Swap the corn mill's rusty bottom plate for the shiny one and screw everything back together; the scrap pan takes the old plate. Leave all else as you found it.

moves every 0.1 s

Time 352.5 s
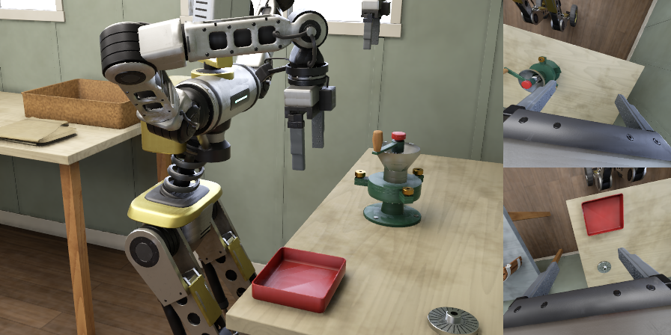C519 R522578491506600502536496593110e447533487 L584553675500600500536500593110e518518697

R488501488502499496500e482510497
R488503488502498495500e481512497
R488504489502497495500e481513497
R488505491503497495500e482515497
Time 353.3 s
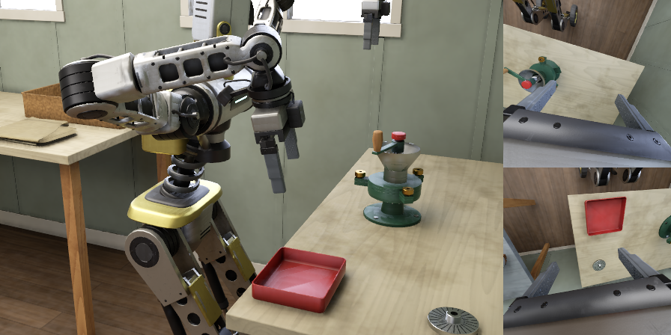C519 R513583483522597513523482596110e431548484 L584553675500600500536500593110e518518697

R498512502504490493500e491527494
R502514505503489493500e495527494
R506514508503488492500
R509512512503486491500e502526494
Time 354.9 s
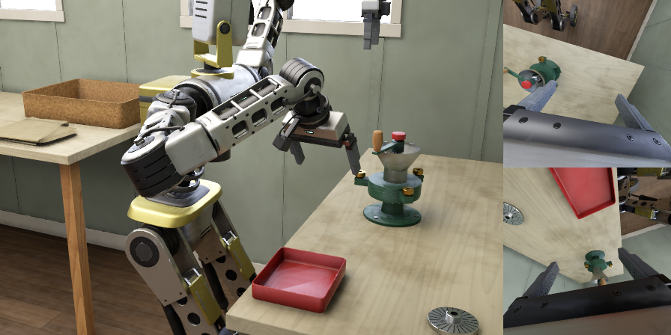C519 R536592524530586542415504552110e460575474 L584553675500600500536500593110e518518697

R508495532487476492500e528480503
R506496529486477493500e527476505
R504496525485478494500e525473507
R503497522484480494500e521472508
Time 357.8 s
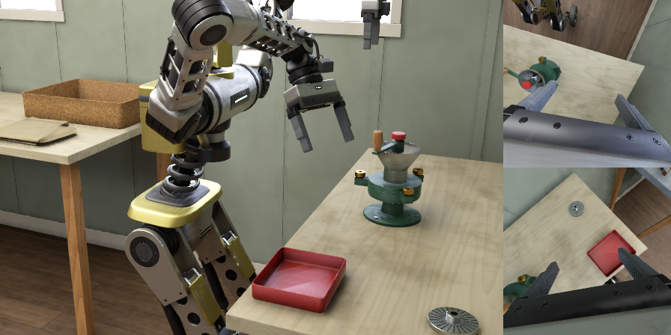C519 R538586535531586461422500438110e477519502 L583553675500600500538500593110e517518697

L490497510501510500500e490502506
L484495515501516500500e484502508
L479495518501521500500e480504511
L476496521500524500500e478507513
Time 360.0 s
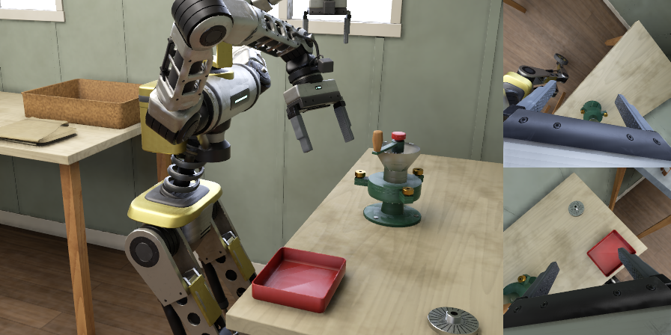C519 R538586535531586461422500438110e477520502 L554554698501600499600499506110e492533715

L506507500494503497500
L508509499493504495500e504520512
L510511498492505494500e507524513
L513512496491507494500e509526513
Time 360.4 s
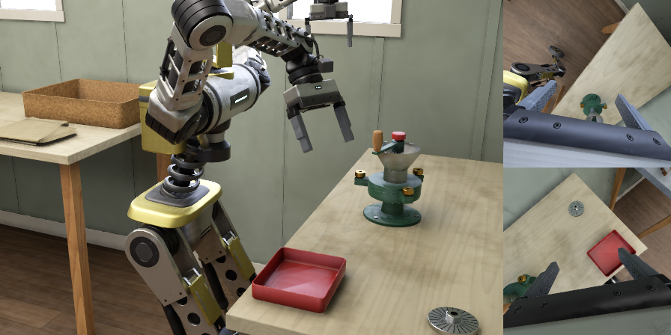C519 R538586535531586461422500438110e477520502 L557558698507599489600493500110e494541719

L516512493490508493500e511527512
L518511488489509491500e514529511
L520509484489510490500e518531510
L523507479489512490500e523529507
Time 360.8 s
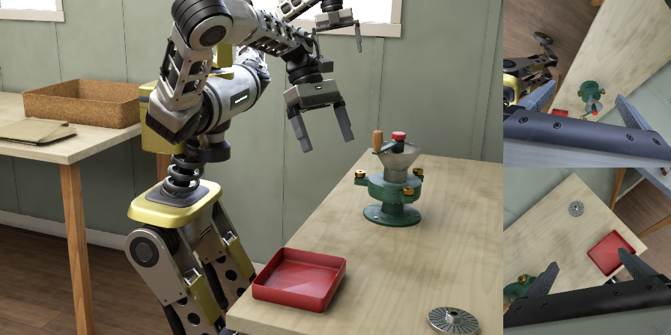C519 R538586535531586461422500438110e477520502 L565563694516595472597480490110e500554724

L525504474489513489500e528529504
L525499468490514487500e532529501
L524493462491516486500e536525497
L523487456491517485500e539518493
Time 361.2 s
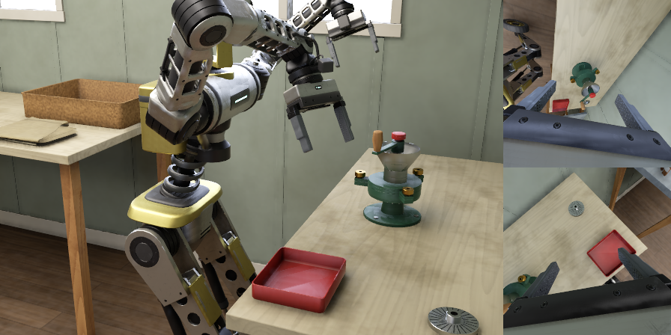C519 R538586535531586461422500438110e477520502 L577563679525583451586457472110e514567725

L521483451493519484500e541514489
L517481445495521484500e543509483
Re500499501 L513482440498524484500e544500479
L510488437502528484500e542492475
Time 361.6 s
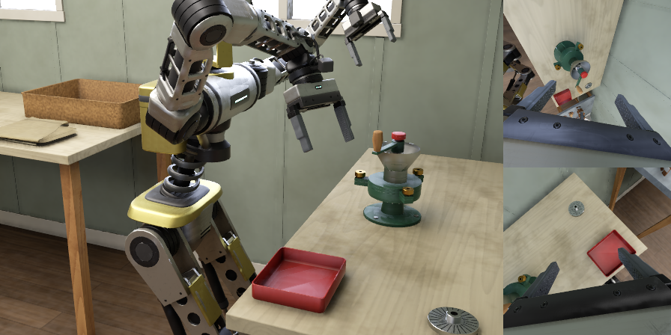C519 R538586535531586461422500438110e477519503 L585555655525573436561437452110e533570718

L507496436507532484500e541486471
L504508441511532487500e535484471
L501517450514531489500e528482472
L500522459515530490500e522480473
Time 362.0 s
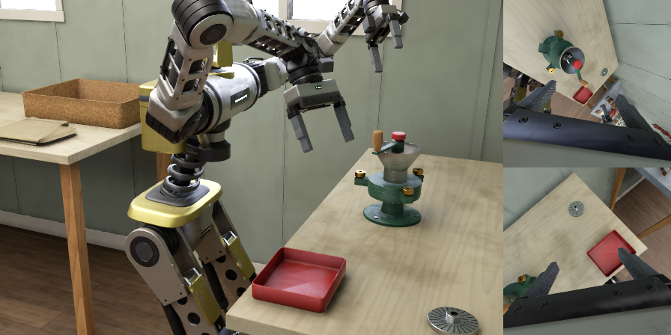C519 R538586535531586461422500438110e477519503 L587557632511578438522437425110e550563704

L499524465515529491500e518480474
L498524470514527492500e515480475
L498523475514525493500e512480475
L499521480514523493500e509478475
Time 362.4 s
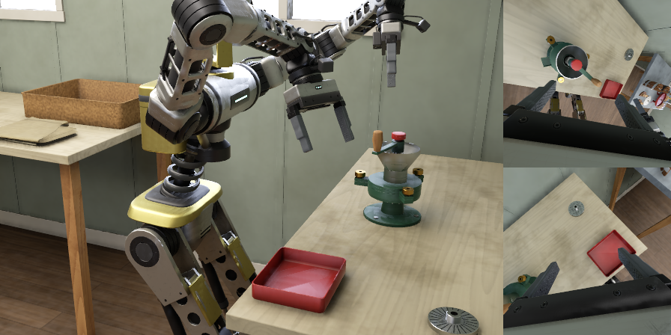C519 R538586535531586461422500438110e477519503 L586568615498591458473459413110e557554693

L500519484514522493500e506479477
L500517489514520494500e504479478
L501515493513518495500e503482480
L502513495511516496500e501484482
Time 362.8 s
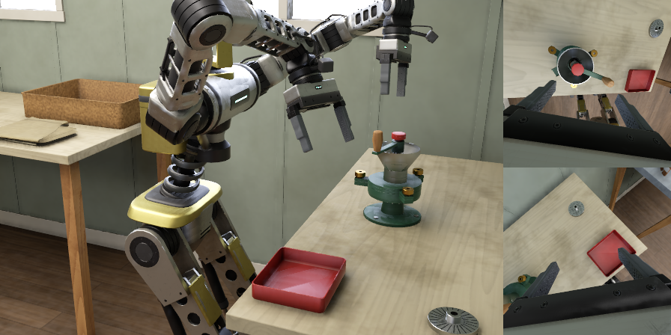C519 R538586535532586461422500438110e477519503 L586576610497598480444481420110e559545683

L503511498510513497500e499485485
L503508500509511497500e499487487
L502506501508510497500e498488489
L502505501507508498500e498490491
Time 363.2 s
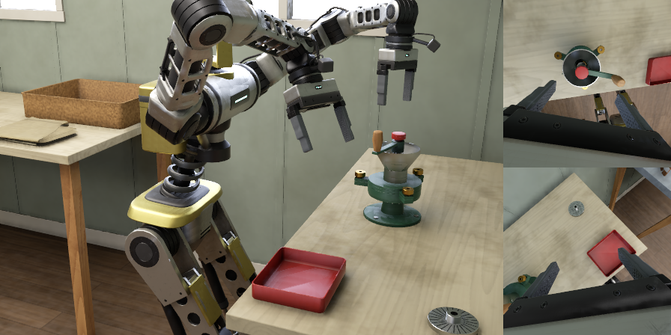C519 R538586535531586461422500438110e477519503 L587580609499600494429495430110e558539677

L502503501505505499500e499493493
L502502501503503499500
hold
hold
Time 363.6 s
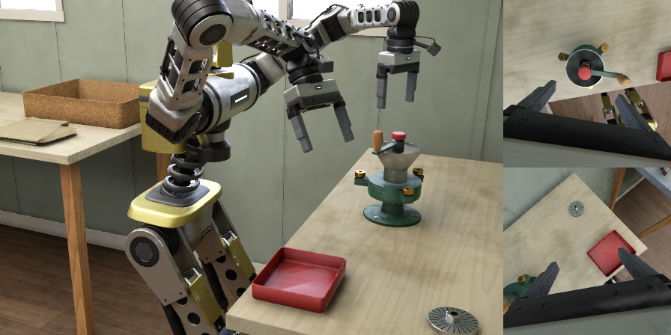C519 R538586535531586461422500438110e477519503 L588581610500600500425500434110e558537675

L500500500500500500460
L500500500500500500460
L500500500500500500460
L500500500500500500479
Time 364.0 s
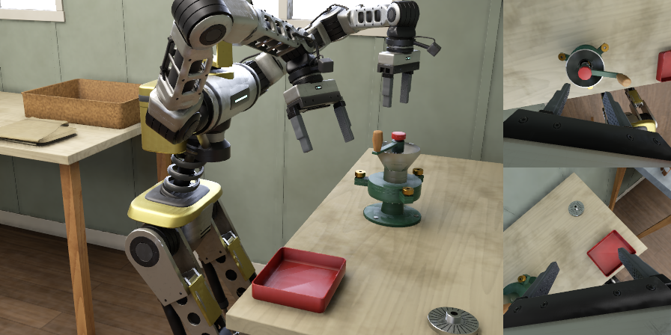C519 R538586535531586461422500438110e477519503 L588581610500600500425500434062e558537675

hold
hold
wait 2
L501506499500499500500
L504513499500495500500
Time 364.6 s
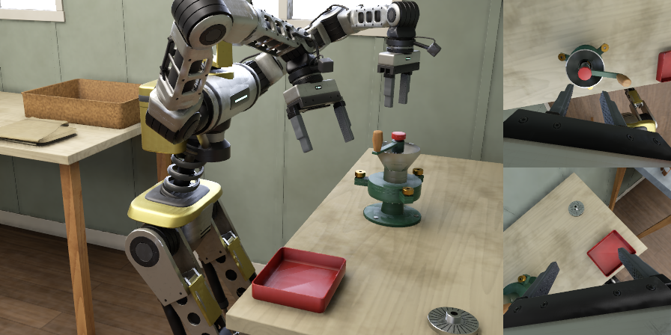C519 R538586535531586461422500438110e477519503 L588582610500600500426500433050e559538675

L507525499500485500500e503505499
L509534498500475500500e504506498
L506536498500474500500e505508499
L503534500500479500500e504509501
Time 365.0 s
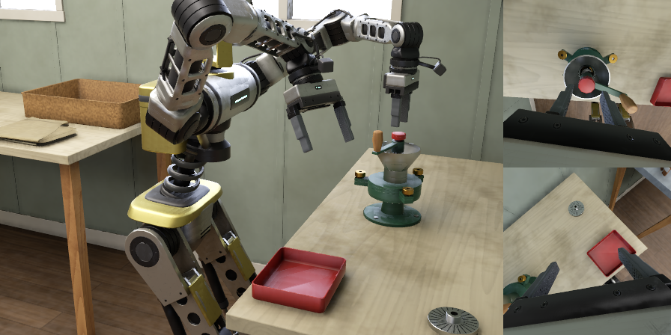C519 R538586535531586461422500438110e477519503 L591595609500600500449500414050e560541674

L501524501500488500500
L500513500
L500506500
L500503500500500500472
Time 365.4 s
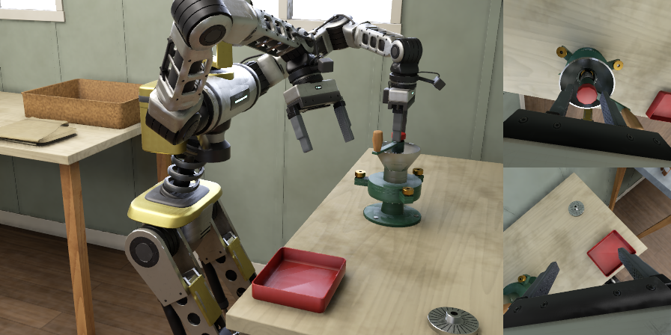C519 R538586535531586461422500438110e477520503 L592603609500600500459500409050e561543674

hold
hold
hold
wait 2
L500500500500478499500
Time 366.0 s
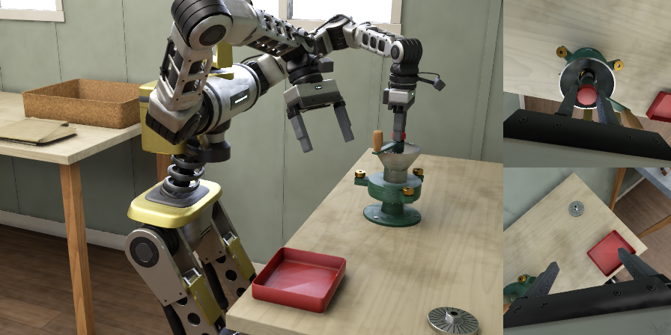C519 R538586535531586461422500438110e477520503 L592603609500600500459500409035e561543674

L500500500500455499500e497492498
L500500500500447500500
L500500500500446500500e496490497
L500500500500447500500
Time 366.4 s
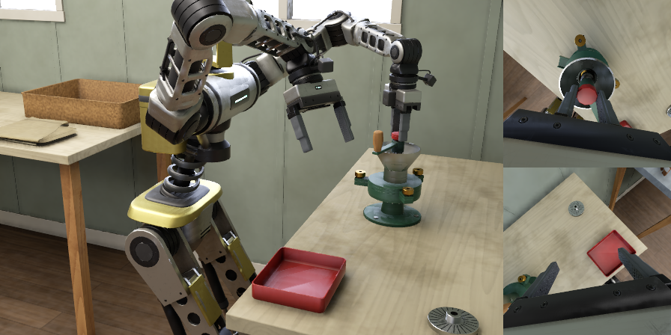C519 R538586535531586461422500438110e477519503 L592603609500600500531500405035e560540673

L500500500500447500500
L500500500500447500500
L500500500500447500500e500500499
L500500500500447500500e501503501
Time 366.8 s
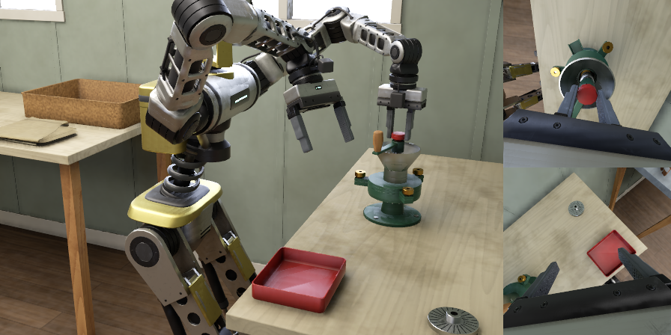C519 R538586535531586461422500438110e477519503 L592603609500600500586500448035e559538673

L500500500500447500500
L500500500500447500500e501502501
L500500500500447500500
L500500500500447500500e500500500
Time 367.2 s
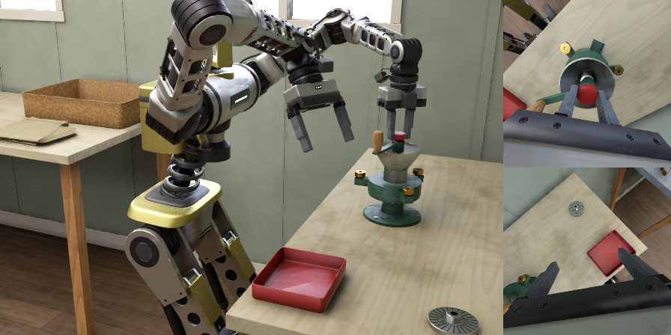C519 R538586535531586461422500438110e477519503 L592603609500600500593500536035e560538673

L500500500500447500500
L500500500500447500500
L500500500500447500500e501502500
L500500500500447500500
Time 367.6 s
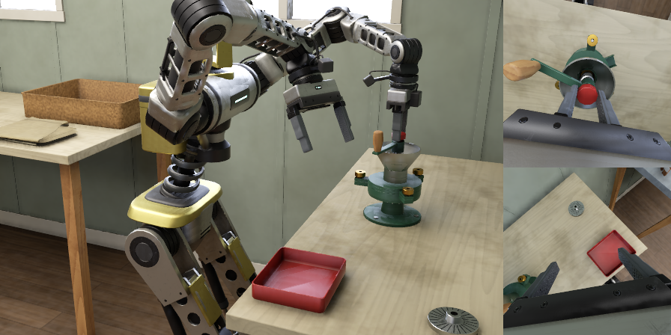C519 R538586535531586461422500438110e477519503 L592603609500600500538500592035e559538673

L500500500500447500500e501501500
L500500500500447500500
L500500500500447500500
L500500500500447500500e500501500
